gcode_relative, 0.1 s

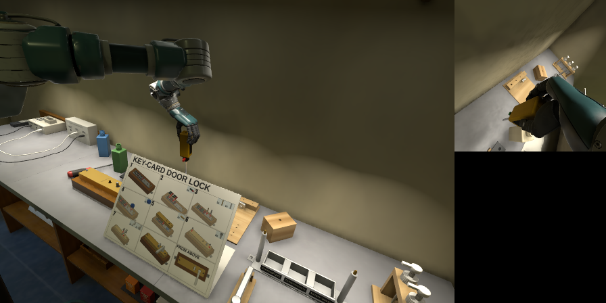R 545 -238 273, 0 -2 -100, 21 -98 2, 36, tips 14 19 124, 20 70 126, 4 70 126, -13 70 122, -28 65 109. Base. Camera -179 -702 637, 84 33 -42, 41 -91 11

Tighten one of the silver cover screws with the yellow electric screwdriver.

G91 G1 X-6.1 Y14.6 Z0.5 A0.1 B0.1 C-4.0 S21.3
M100 (thumb) 1.8 -0.2 0.0
M100 (index) 1.2 -0.4 -0.7
